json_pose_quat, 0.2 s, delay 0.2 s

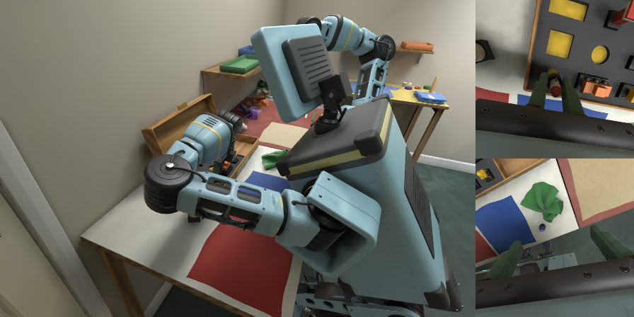R 347 -257 1111, 0 0 -100, 0 -100 0, 110. L 477 107 866, 21 4 -98, 18 -98 0, 23. Base. Camera 60 650 1374, 44 -71 -55, -84 -54 3
{"right": {"position": [0.347, -0.257, 1.111], "rotation": [0.000, 1.000, 0.000, 0.000], "gripper": 0.110}, "left": {"position": [0.477, 0.107, 0.866], "rotation": [0.009, -0.990, -0.092, -0.105], "gripper": 0.023}, "base": [0.000, 0.000, 0.000]}

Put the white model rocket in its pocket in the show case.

{"left": {"position": [0.477, 0.107, 0.860], "rotation": [0.008, -0.990, -0.092, -0.106], "gripper": 0.018}}
